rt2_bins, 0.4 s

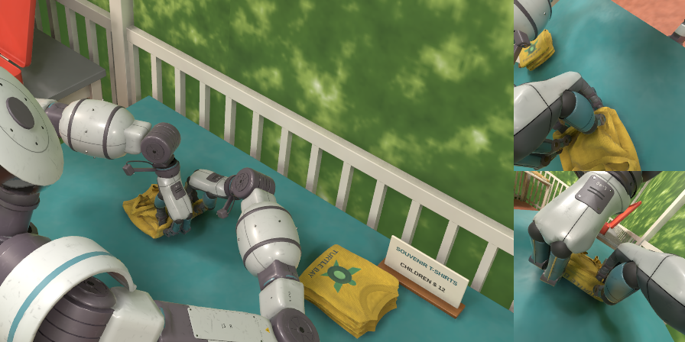R 696 112 46, 0 32 -95, 2 95 32, 3, tips 23 49 151, 29 73 154, 6 72 154. L 586 116 48, 0 33 -94, 2 94 33, 3, tips 23 -49 151, 30 -73 154, 6 -72 153. Base. Camera -318 -859 1414, 60 45 -66, 65 -76 6

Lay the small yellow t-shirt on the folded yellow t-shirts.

0 128 130 147 118 129 130 255 128 128 128 128 128 128 128 128 128 128 129 148 117 129 128 255 128 128 128 128 128 128 128 128 128 128 128 128
